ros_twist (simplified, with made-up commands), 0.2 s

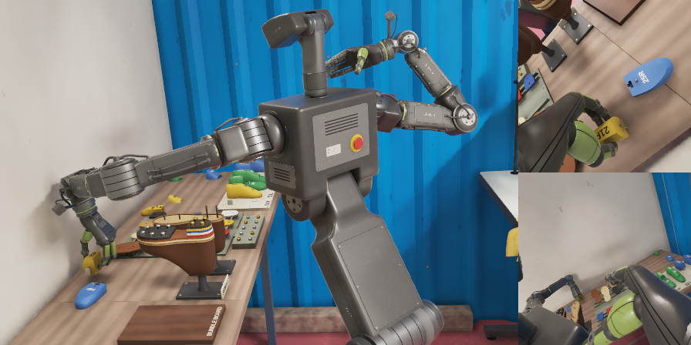R 130 -205 486, -11 91 -40, 98 16 8, 96, tips 15 -12 123, 21 106 124, 4 106 125, -13 107 122, -28 104 102. L 397 541 46, 30 23 -93, 73 57 38, 31, tips 15 -23 124, 24 -70 125, 6 -69 125, -10 -43 56, -22 -41 51. Base. Camera -1081 1007 694, 78 -56 -29, -61 -79 -9

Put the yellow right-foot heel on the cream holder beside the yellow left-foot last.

right_twist: {linear: {x: -0.002, y: -0.001, z: 0.000}, angular: {x: 0.00, y: 0.00, z: 0.00}}
right_gripper: {position: 0.096}
right_thumb: {thumb_x: 0.000, thumb_y: 0.000, thumb_z: 0.000}
right_index: {index_x: 0.000, index_y: 0.000, index_z: 0.000}
right_middle: {middle_x: 0.000, middle_y: 0.000, middle_z: 0.000}
right_ring: {ring_x: 0.000, ring_y: 0.000, ring_z: 0.000}
right_little: {little_x: 0.000, little_y: 0.000, little_z: 0.000}
left_twist: {linear: {x: 0.047, y: -0.171, z: 0.053}, angular: {x: 0.02, y: -0.01, z: 0.57}}
left_gripper: {position: 0.016}
left_thumb: {thumb_x: 0.000, thumb_y: 0.000, thumb_z: 0.000}
left_index: {index_x: 0.000, index_y: 0.000, index_z: 0.000}
left_middle: {middle_x: 0.000, middle_y: 0.000, middle_z: 0.000}
left_ring: {ring_x: 0.000, ring_y: 0.000, ring_z: 0.000}
left_little: {little_x: 0.000, little_y: 0.000, little_z: 0.000}
cmd_vel: {linear: {x: 0.000, y: 0.000}, angular: {z: 0.00}}
